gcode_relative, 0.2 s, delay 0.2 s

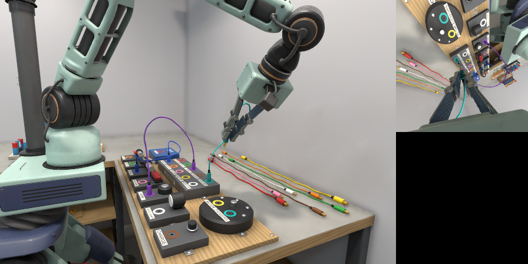R 399 -188 206, -11 64 -76, -96 13 24, 11. Base. Camera 86 -691 309, 40 90 -17, 92 -40 1

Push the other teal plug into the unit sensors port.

G91 G1 X-13.3 Y-41.6 Z-28.8 A0.4 B-4.1 C6.8 S0.0
